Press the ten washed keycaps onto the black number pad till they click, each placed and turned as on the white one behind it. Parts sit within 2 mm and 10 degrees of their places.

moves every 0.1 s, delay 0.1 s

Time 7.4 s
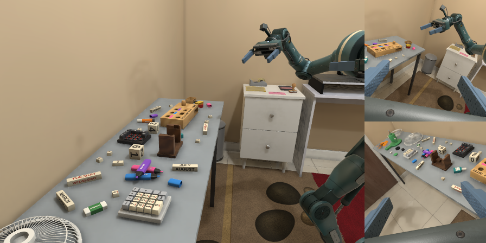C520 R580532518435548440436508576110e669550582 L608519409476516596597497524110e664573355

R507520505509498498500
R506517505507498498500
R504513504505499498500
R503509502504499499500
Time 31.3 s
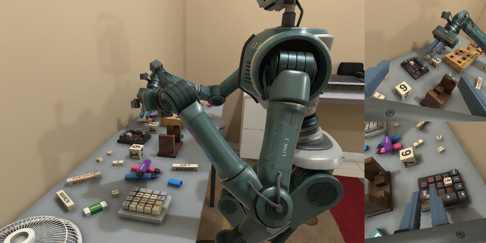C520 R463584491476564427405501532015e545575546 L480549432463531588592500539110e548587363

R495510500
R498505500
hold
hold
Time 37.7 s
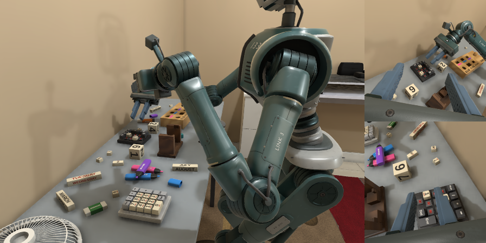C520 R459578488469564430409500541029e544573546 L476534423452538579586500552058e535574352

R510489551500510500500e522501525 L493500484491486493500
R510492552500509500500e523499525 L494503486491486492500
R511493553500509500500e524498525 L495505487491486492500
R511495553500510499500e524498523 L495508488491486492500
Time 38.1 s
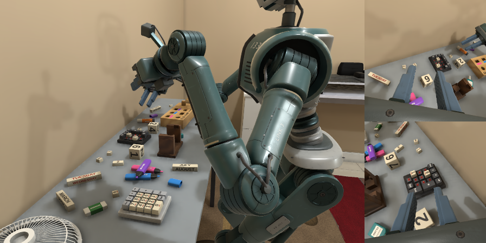C520 R464573511458564435416500554029e554573557 L473534416442554561572500569029e531564346

R511495552500510499500 L495510488492486491500
R510495549500510500500 L496511489493486491500
R509496546500509500500 L496512489494486491500
R508497537500508500500 L496514489495485492500
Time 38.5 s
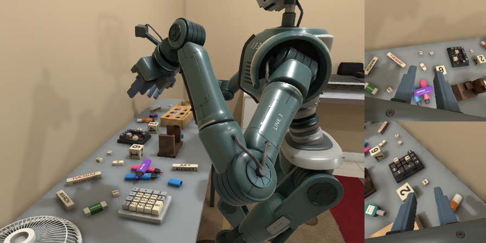C520 R470571534449564442425500567029e565571566 L471539411439568541556500583029e527556343

R506497528500506500500 L495517489496484492500e497485494
R504497519501504500500 L496519490497483494500e500488494
R502498511501503500500 L496520490498483496500e502491494
R500499505500502500500 L496523490499483498500e506493493
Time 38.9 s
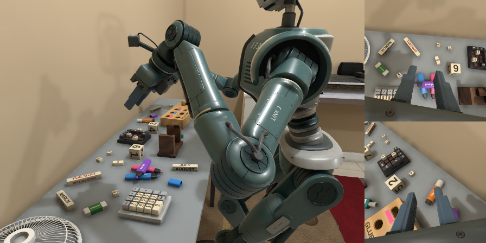C520 R472569545444564447431500573029e569570569 L469546406439576521533500595029e526551340

L496525490500482500500e506500497
R500500500 L497528491500482501500
L497531492500482501500
L497535493500482501500
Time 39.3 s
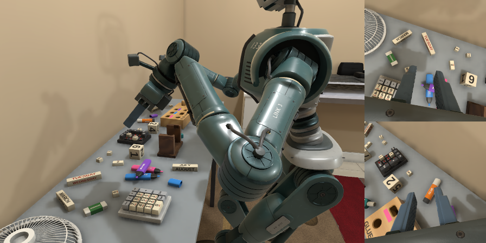C520 R472569546444564448432500573029e569570569 L467558402435576504506500600029e529554340

L498538493500482501500e504512504
L498541493500483500500e503508503
L498540494500485498500e502510505
L499536496500489498500e501508504
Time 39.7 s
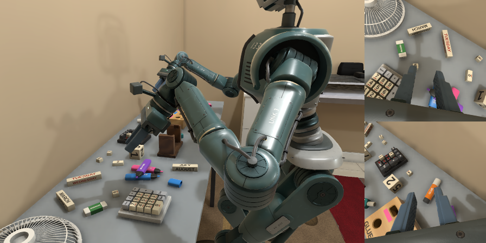C520 R472569546444564448432500573029e569570569 L466575399436576486479500598029e530559342

L500529498500493498500e500502501
L500519499501496499500
L500510499501498499500
L500505500
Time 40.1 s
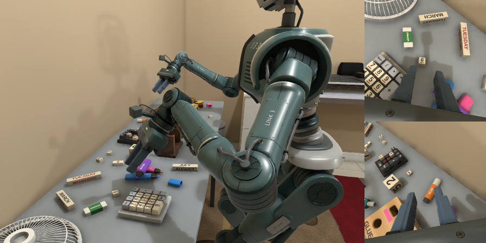C520 R472569546444564448432500573029e569570569 L465586398440577481469500595029e531560342

hold
hold
hold
Le497494498
Le494484494
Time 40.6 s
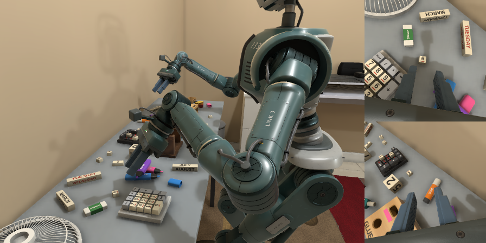C520 R472569546444564448432500573029e569570569 L465587398440578481469500595029e531559342

Le492478493
Le492477493
Le492478494
Le492479496
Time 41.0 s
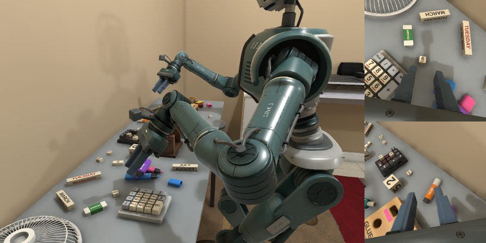C520 R472569546444564448432500573029e569570569 L465587398440578481469500595029e527549339

Le493480497
L500500500500500500500e494481497
Le494482498
Le494483499
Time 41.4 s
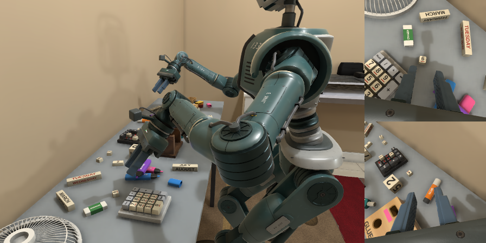C520 R472569546444564448432500573029e569570569 L465587398440578480469500595029e524541338

Le494483500
Le495485500
hold
hold
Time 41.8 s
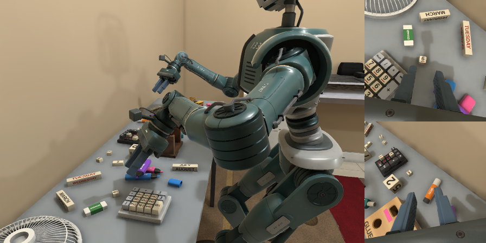C520 R472569546444564448432500573029e569570569 L465587398440578480469500595029e522535338

L494503497500499500500
L486506494500498500500
L480513491500497500500
L478518490500496499500
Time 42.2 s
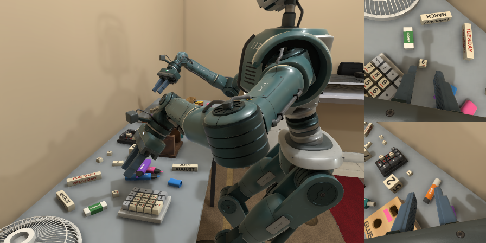C520 R472569546444564448432500573029e569570569 L461589396440578479467500594029e521536339

L483519492500496499500
L489517496500497500500
L495514498
L499512499
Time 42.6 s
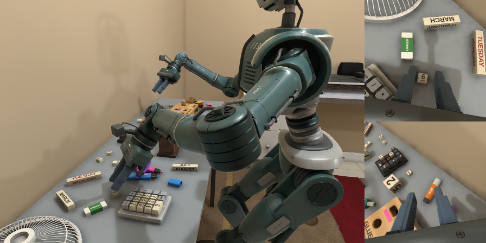C520 R472569546444564448432500573029e569570569 L454597393442578476462500592029e519539341

L500509499
L500506500
L500503500500499500500
L500501500
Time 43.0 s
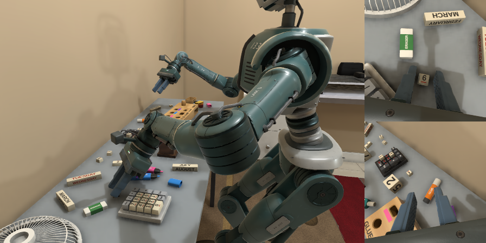C520 R472569546444564448432500573029e569570569 L454601393442578476462500592029e519540341

hold
hold
L500499500500500500496
L500498500500500500481
hold
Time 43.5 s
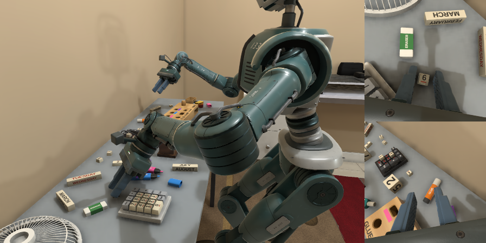C520 R472569546444564448432500573029e569570569 L454600393443578475461500592019e519540341

hold
hold
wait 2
L500491501
L501480504500501500500
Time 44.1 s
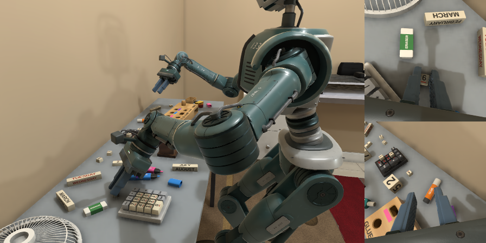C520 R472569546444564448432500573029e569570569 L454599393442578475461500592014e519540341

L502472512500503500500e495489501
L502468522500505500500
L503471534500508500500
L504477543500510500500
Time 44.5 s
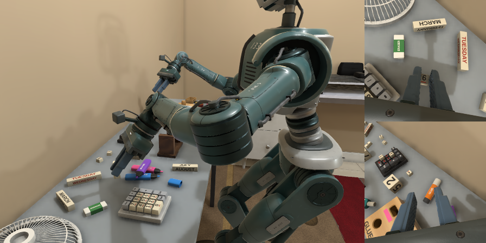C520 R472569546444564448432500573029e569570569 L455586402441578480468500595014e515537344

L504482547500511500500
L505487549500511500500
L505491551500511500500
L505494551500511500500e477502533
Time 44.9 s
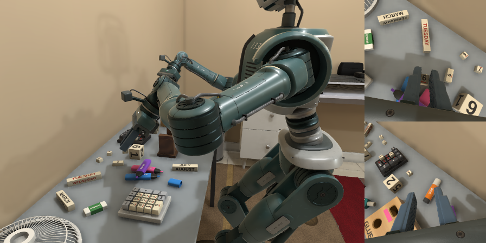C520 R472569546444564448432500573029e569570569 L458580424438578490485500599014e505539356

L505495551500511500500e478499534
L505497551501511500500
L506498551501511500500
L506499551500512500500
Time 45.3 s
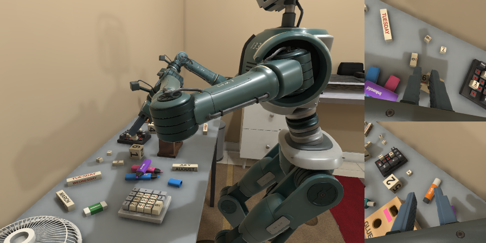C520 R472569546444564448432500573029e569570569 L460578447438578501502500600014e496539372

L506501552500512500500
L505502551501512500500
L505504548501511500500
L505505543500510500500
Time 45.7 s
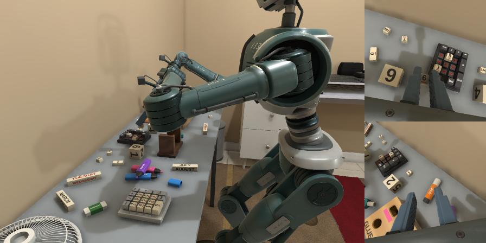C520 R472569546444564448432500573029e569570569 L463579470439578512519500598014e492541388

L504507535500509500500
L503507527501508500500e499501516
L503507517501506500500e499498510
L501505509500503500500e500501505
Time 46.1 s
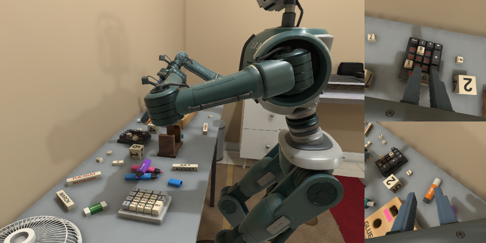C520 R472569546444564448432500573029e569570569 L465582482441578519531500595014e492542397

Le500501502
L500500501
L500500500
hold
L498501500
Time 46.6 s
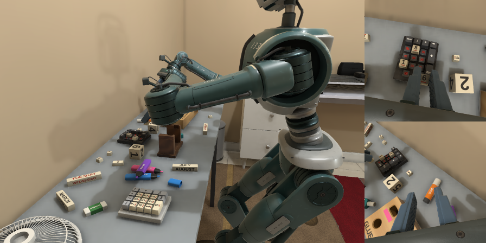C520 R472569546444564448432500573029e569570569 L465583483441578519532500595014e492542398

L489504502
L479507504
L476512505500499500500
L478515505
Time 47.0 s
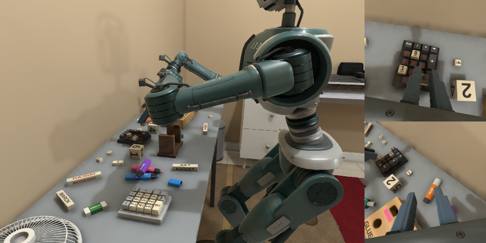C520 R472569546444564448432500573029e569570569 L458585484441579519531500595014e492543399

L485517503
L492515501
L497511501
L499506501
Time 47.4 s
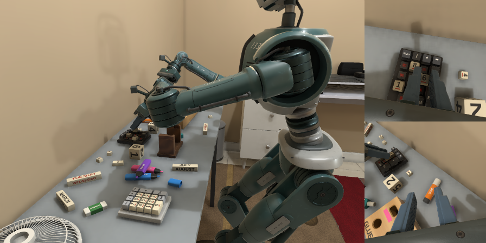C520 R472569546444564448432500573029e569570569 L453592486441578519531500595014e493545401

L500503500
hold
hold
hold
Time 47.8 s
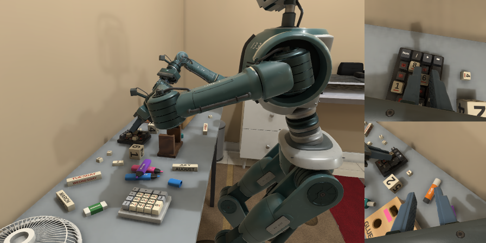C520 R472569546444564448432500573029e569570569 L452593486441578519531500595014e493546401

L501502500
L501503500
hold
L500501500500500500510
L500501500500500500508
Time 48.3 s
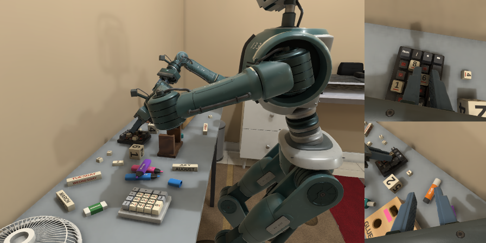C520 R472569546444564448432500573029e569570569 L453594486441578519531500595014e493546401

hold
hold
L500499500
L500498500
L500496500
